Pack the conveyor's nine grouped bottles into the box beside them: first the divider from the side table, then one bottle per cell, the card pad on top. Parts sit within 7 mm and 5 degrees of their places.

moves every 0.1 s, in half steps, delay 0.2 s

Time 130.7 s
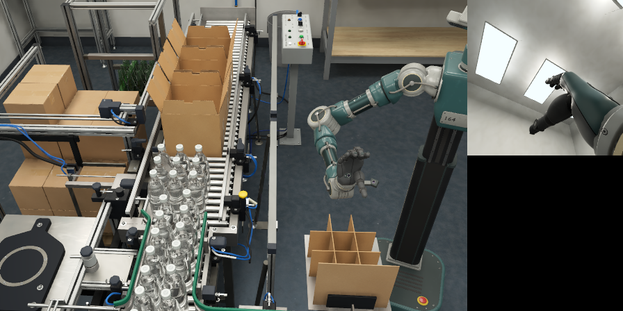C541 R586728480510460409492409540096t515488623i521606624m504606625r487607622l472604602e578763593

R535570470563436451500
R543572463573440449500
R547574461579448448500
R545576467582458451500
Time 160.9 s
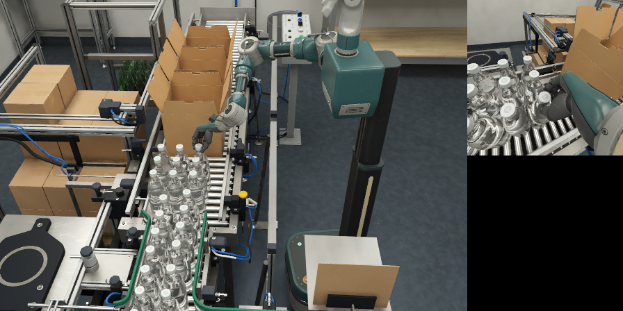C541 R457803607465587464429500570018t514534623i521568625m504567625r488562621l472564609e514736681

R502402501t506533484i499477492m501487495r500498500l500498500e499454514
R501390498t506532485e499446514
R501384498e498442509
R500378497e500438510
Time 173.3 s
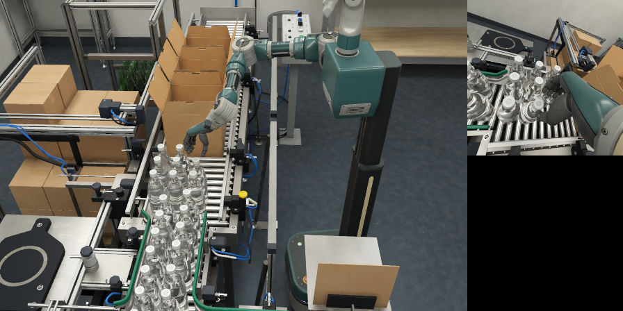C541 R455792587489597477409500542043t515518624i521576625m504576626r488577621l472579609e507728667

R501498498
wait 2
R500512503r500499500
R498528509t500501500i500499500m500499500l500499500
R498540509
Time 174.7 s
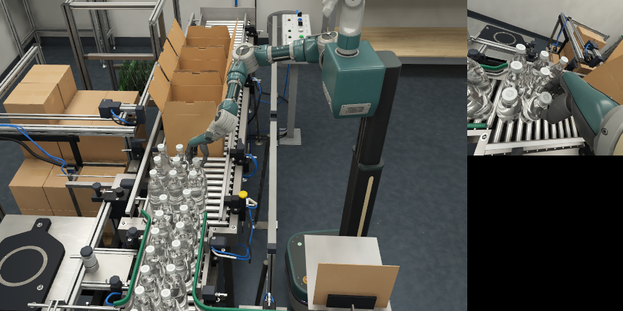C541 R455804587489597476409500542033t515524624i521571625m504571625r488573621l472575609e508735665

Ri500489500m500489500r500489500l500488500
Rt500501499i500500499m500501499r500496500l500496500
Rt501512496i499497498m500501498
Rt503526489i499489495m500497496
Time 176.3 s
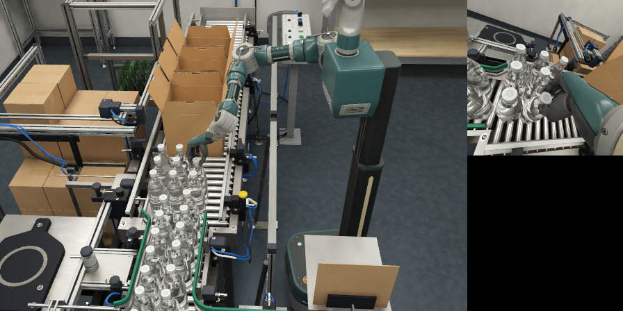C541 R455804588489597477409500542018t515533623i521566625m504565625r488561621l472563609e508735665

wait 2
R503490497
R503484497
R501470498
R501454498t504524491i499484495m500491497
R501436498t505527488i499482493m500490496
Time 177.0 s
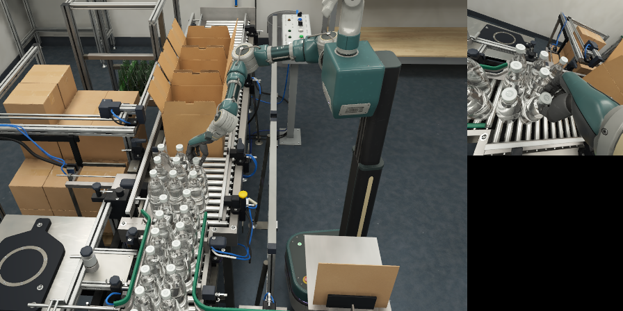C541 R455803588489597477409500542018t515532623i521566625m504565625r488561621l472563609e508735665

R503418500t505530486i499480493m500489496e494456508
R501402498e494448508
R501390498t505532485i500477492m501487495r500497500l500498500e495444509
R501384498t504531486e496446505
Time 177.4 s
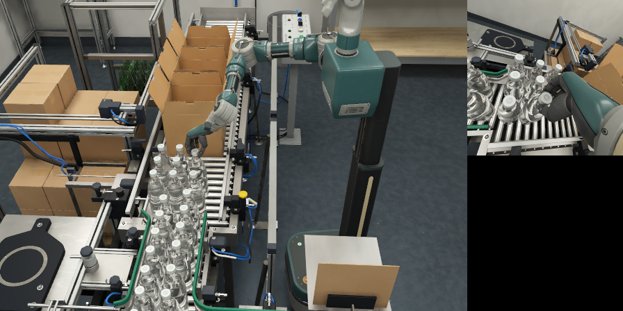C541 R455791588489597477409500542017t515533623i520566625m503564625r488561621l472563609e507730666

R501378498e498440506
R501374498
R502374501t506530487i496480492e502436501
R501374506500502500500t506528488m501488496e505436504
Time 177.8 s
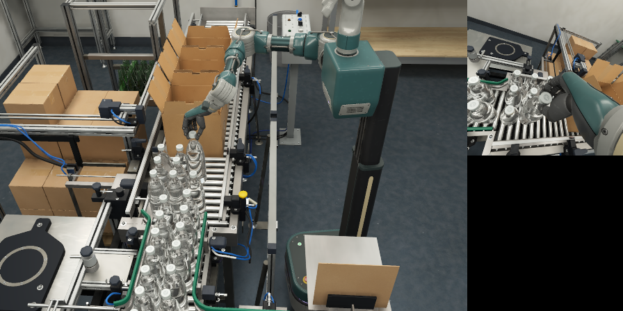C541 R455768588489597477409500542016t514533623i524564625m503564625r488558621l472561609e507718668

R500378513e506444505
R499382523502504501500t505528488i499481493m502490496e510448510
R498388534t504527489e513450516
R495394547500506500500t503526489e517454524
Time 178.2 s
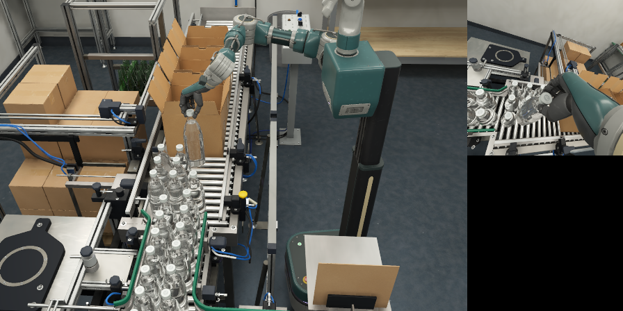C541 R455744590489597477410500543016t516533623i520565625m503563625r488558621l472561609e507706669

R495404560500506500500i500482493m501491496e520460532
R494420573500508500500t502526490i500482494e524470543
R496434584502510501500e528478548
R494446596503512500500e530490555
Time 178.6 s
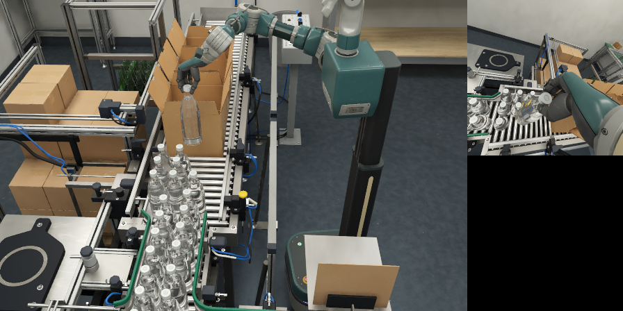C541 R454725600488597478411500546017t516532623i521565625m504563625r488558621l472561609e511697675

R492458605503512500500e533494558
R491472609500512500500t502524490e538500565
R491480612500512500500i499483494e540506564
R491484615502512501500t503523491e542512563
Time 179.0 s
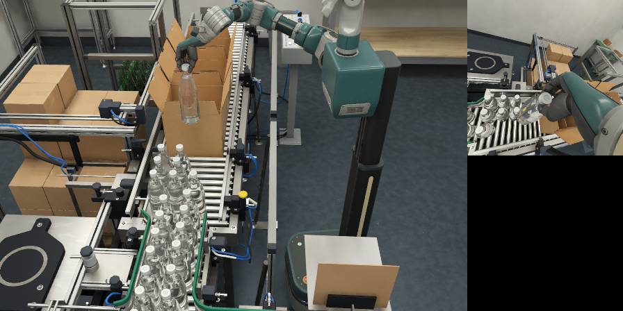C541 R451716621487597480415500553017t515532624i521565625m504564626r488558621l472561609e517694686

R493488616503514500500e540514556
R493492613503514500500e539512550
R491496612503514500500e542516550
R493502606502512501500e538518545
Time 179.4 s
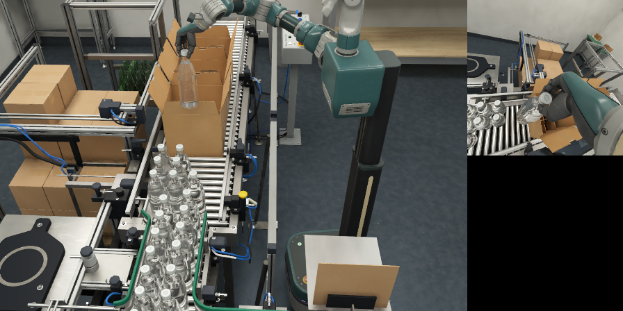C541 R449715642485597481420499560017t515532623i521565625m504564626r488558621l472561609e525696698

R494508599500510500500e535520539
R496520584500510500500e533516532
R495532569502508501500
R499548548502506501500
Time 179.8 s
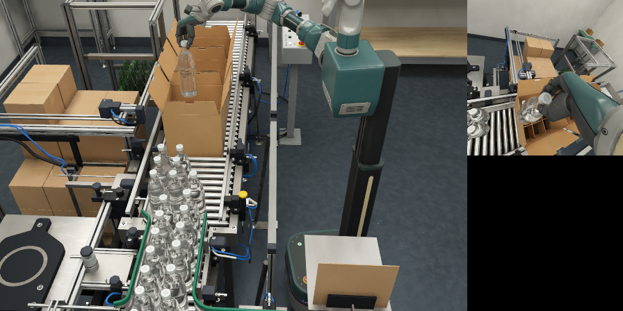C541 R447717666484597483426500567017t515532624i521565625m504564626r488558621l472561609e533699707

R500560531502506501500
R502576517
R502584504500502500500
R504586495
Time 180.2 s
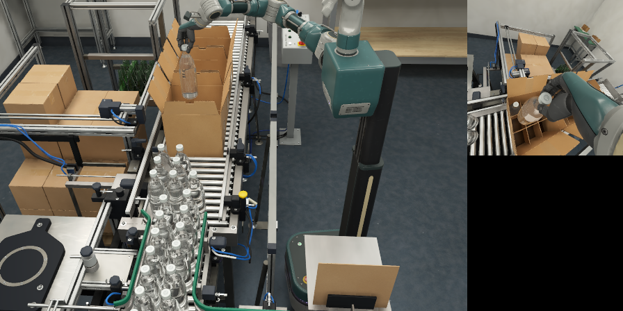C541 R446727676483597484429499570017t515532624i521565625m504564626r488558621l472561609e538704712

R505584491e502528504
R506576489e500522503
R506564489e503516503
R505546491
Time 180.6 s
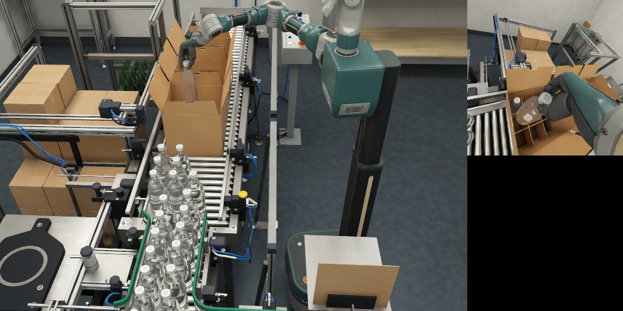C541 R445748676483597485429499571017t515532624i521565625m504564626r488558621l472561609e539710714

R504532495
R504514495
R505510497
hold
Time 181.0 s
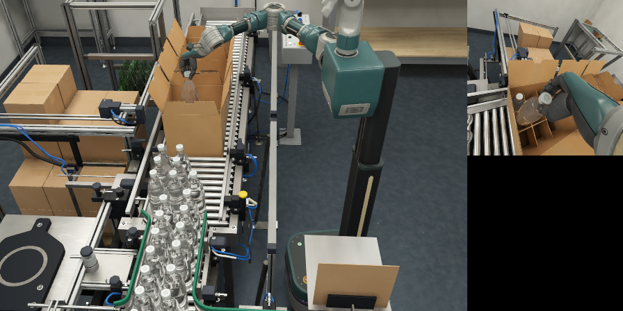C541 R445758675483597485429499571017t515532623i521565625m504564626r488558621l472561609e539713714

hold
hold
R504492498
R504494495
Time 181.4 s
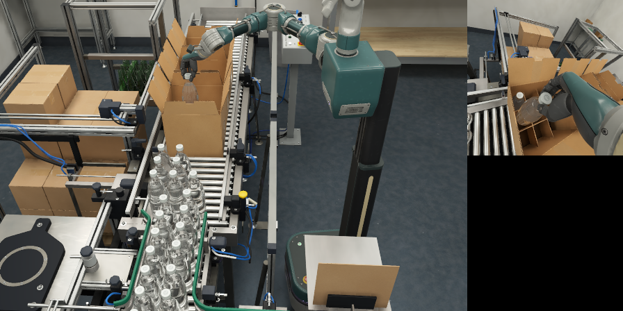C541 R445760675483597485429499571017t515532624i521565625m504564626r488558621l472561609e539714714

R505494494
R506496492
R506496492
R506498489
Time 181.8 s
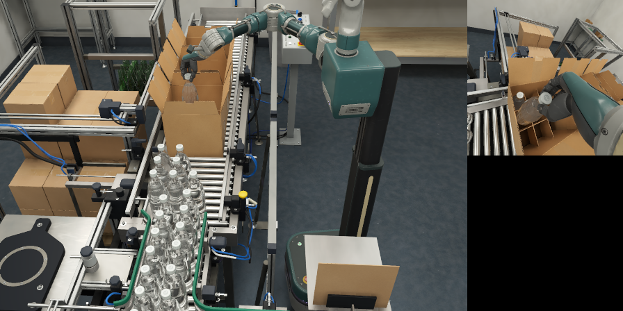C541 R445760674483597485429499571017t515532624i521565625m504564626r488558621l472561609e539714714

R507498488
R507500488
R506500489
R506502492
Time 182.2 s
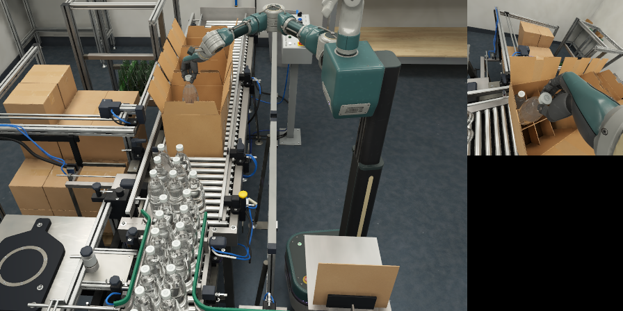C541 R446761673483597485429499571017t515532624i521565625m504564626r488558621l472561609e539715714

R505504494
R505504494
R504504495
R505502497
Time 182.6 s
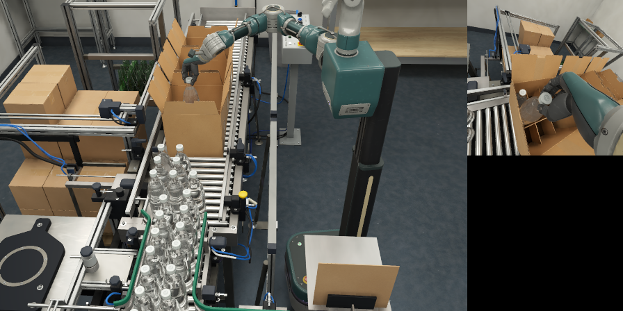C541 R446763672483597485429499571017t515532624i521565625m504564626r488558621l472561609e538715714

R504504498
R504504498
R504504498
R504504498
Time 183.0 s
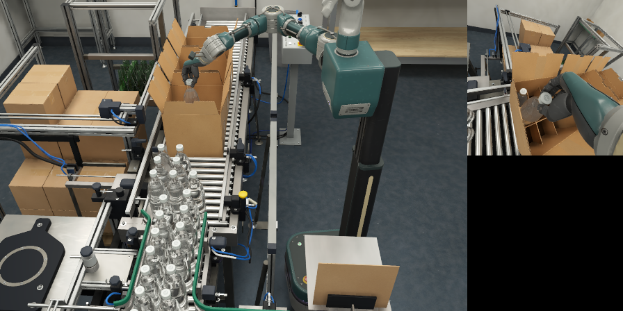C541 R447766671483597485429499571017t515532624i521565625m504564625r488558621l472561609e538716714

R504504498
R504502498
R503498497
hold
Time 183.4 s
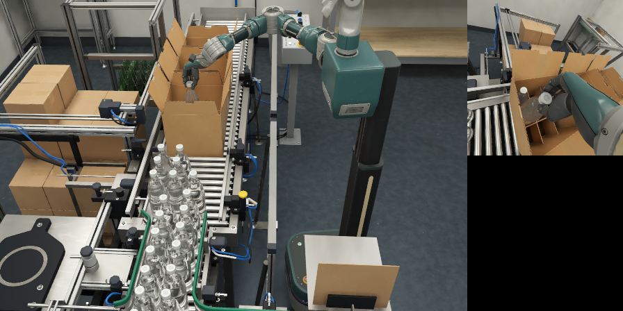C541 R447768672483597485429499571017t515532624i521565625m504564625r488558621l472561609e538717714

hold
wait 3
R505492497
Rt502524491i499482493
hold
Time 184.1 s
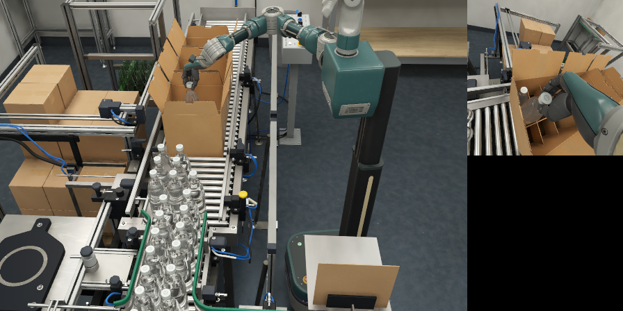C541 R447769671483597485429499571017t515532624i521565625m504564625r488558621l472561609e538717713

R503492497
hold
hold
R505508497
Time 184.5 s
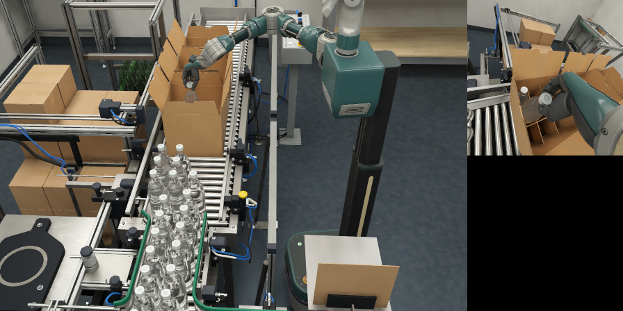C541 R447769671483597485429499571017t514532624i522564625m504564625r488558621l472561609e538717713

R508522496497498500500
R509538495496498502500
R509540495496498502500t504525490i498483494e504514501
R509548495496498502500e502514501
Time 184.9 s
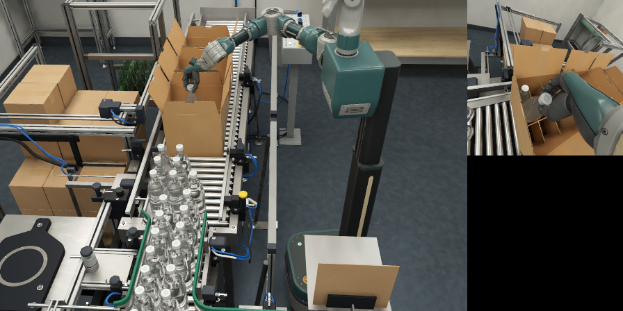C541 R447772671483597484429500570017t514532624i522564625m504564625r488558621l472561609e538718713

R509552495e498512499
R510564498
R508562496
R510568498
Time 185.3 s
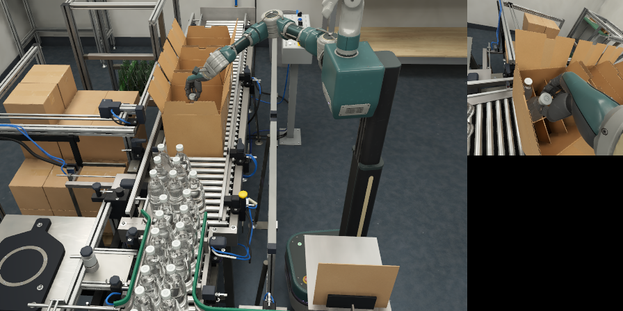C541 R448784670482597482428500570017t514532624i521564625m504564625r488558621l472561609e539721714

R510562498
R508546499t505526490
R508530499
R507520498
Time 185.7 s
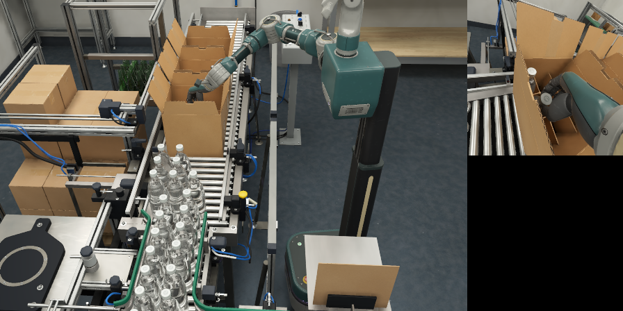C541 R448798670482597482428500569017t514532624i521564625m504564625r488558621l472561609e538727712

R504514498
R500506497
R497504497
R494504498
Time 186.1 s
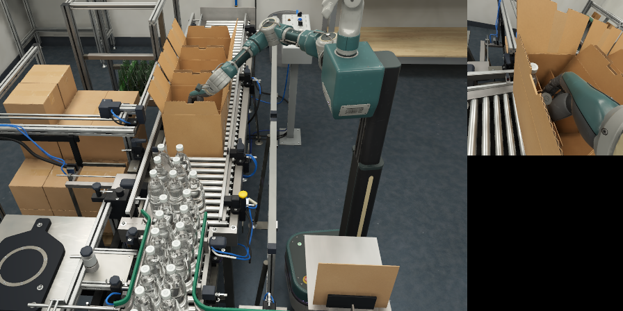C541 R448802670481596482428499570017t515532624i521564625m504564625r488558621l472561609e537729712

R494508498t503520493i499487496m501492498
R498506496t501507498i500495499m500497499
Rt500499500i500501500m500501500r500501500l500501500
Rt500498500i500501500m500501500r500502500l500502500
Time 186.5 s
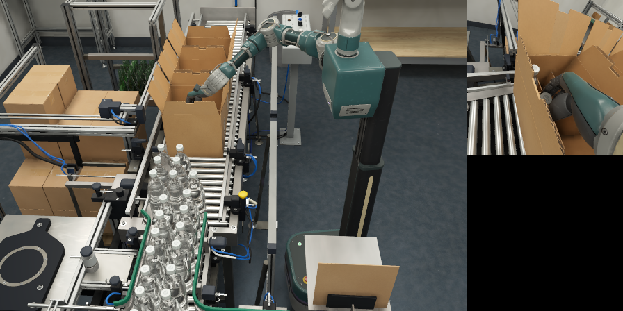C541 R447803670481597482428499570017t516532624i521564625m504564625r488558621l472561609e536730711

Rt500498500i500501500m500502500r500503500l500503500
R504502498t500497500i500501500m500502500r500503500l500503500
Rt500493500i500505500m500506500r500507500l500507500
Rt500492500i499507499m500508499r500510500l500510500
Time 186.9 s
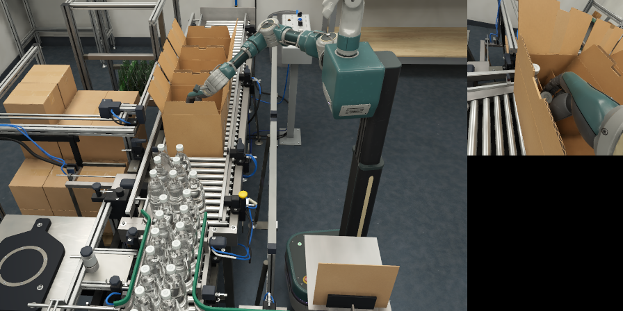C541 R447803670482597481428500570022t516530624i521567626m504566625r488561621l472564609e536730710

Ri499507499m500506500r500510500l500509500
Ri500503499m500501500
Ri500499500
Ri500497500
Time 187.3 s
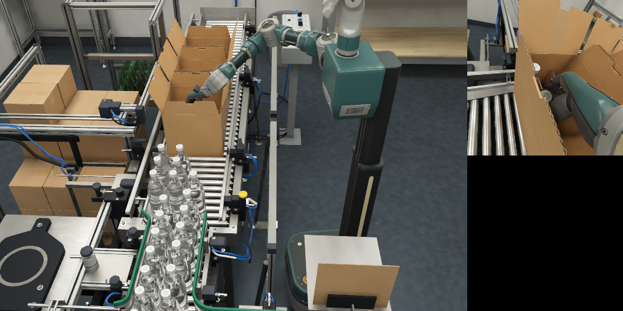C541 R447804670482597481428500570038t515522624i520575625m504574625r488571621l472574610e536730710

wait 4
R501498498
hold
hold
hold
R501482498
R501462498
R501432498
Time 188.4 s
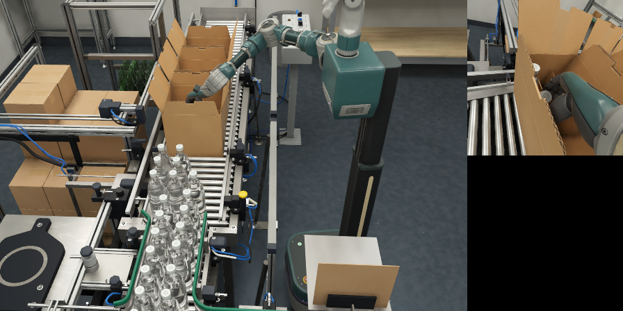C541 R447803670482597481428500570036t515521624i521573625m504572625r488573621l472575609e536730710

R503412497
R500394497
R501390496m500501500l500501500e510462510
R503390484499498502500e503462505
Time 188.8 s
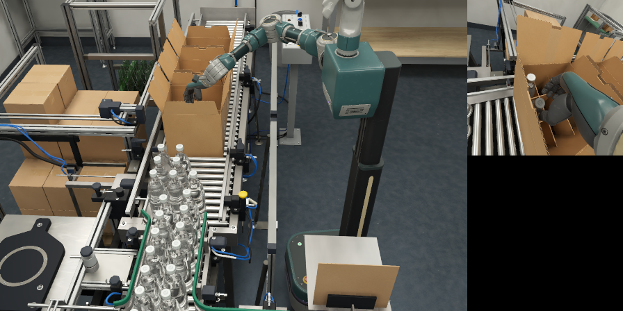C541 R447789670482597481428500570036t515521624i521573625m504572625r488573621l472575609e537726712

R505398465497500503500t500498500i500502500m500502500r500502500l500502500
R509428435496500505500
R510456410492500506500t500497500i500503500m500502500r500503500l500503500e469488477
R511488392491500508500e461500468
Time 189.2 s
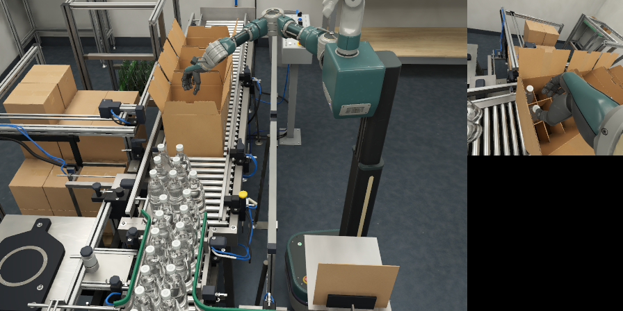C541 R447768666480596480428500570038t515520624i521574625m504574625r488574621l472576610e538719713

R513506389490500510500m500502500r500502500e458506463
R516518389490500510500
R516522392490500510500
R515528391490500510500
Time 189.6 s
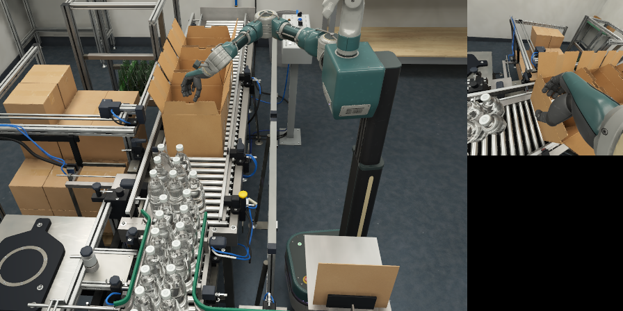C541 R449766645475593474428500569043t515518624i521576625m504576625r488576621l472578610e530718707

R514530392490500510500e456524446
R514532392488500511500
R515532393488500511500
R515534393490500510500
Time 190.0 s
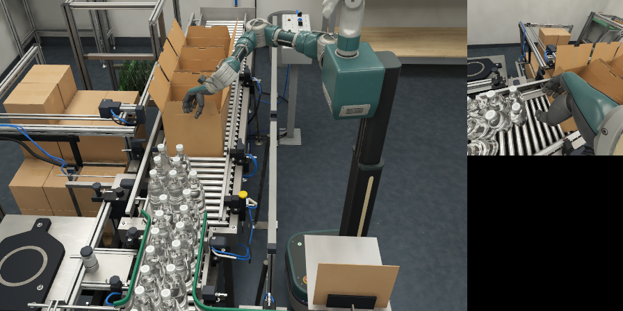C541 R451772623469589467428500570043t515518624i521576625m504576625r488577621l472578610e521723697

R515532393490498510500e466534428
R515534393488498511500e470534426
R515534393488500511500e474536422
R515536396490500510500e478540417
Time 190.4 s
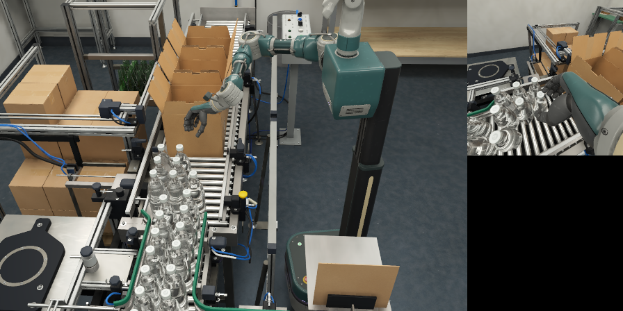C541 R453778601463584461428500569043t515518624i521576625m504576625r488577621l472579610e513730683

R514536398492500509500e483540416
R513542405494500508500e489540419
R512544416495500506500e495538424
R510540438e499528442
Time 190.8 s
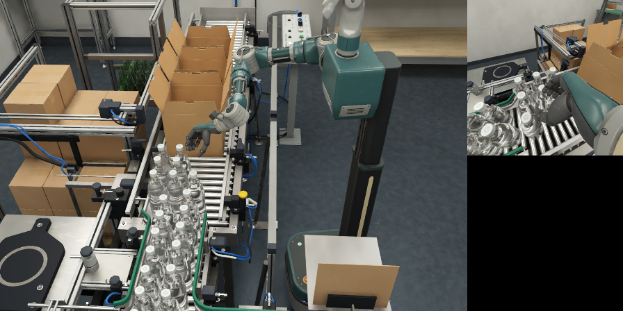C541 R455785583458579456428500569043t515518624i521576625m504576625r488577621l472579610e509738666

R507530459499500502500
R505516478
hold
hold
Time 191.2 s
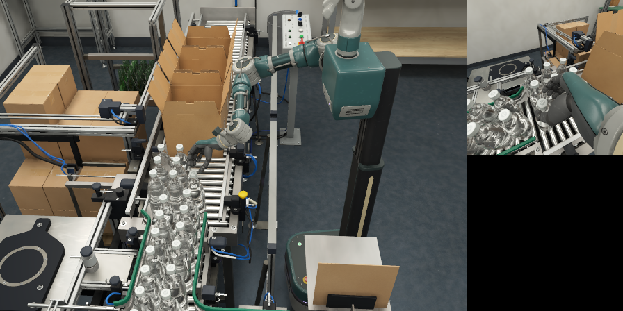C541 R456793569456577454428500569043t515518624i521576625m504576625r488577621l472579610e508744654

hold
R496514499r500499500e510514500
R490528500t500501500i500499500m500499500l500499500e517530498
R492540501t500504500
R497542500499500502500t500501500m500498500r500498500
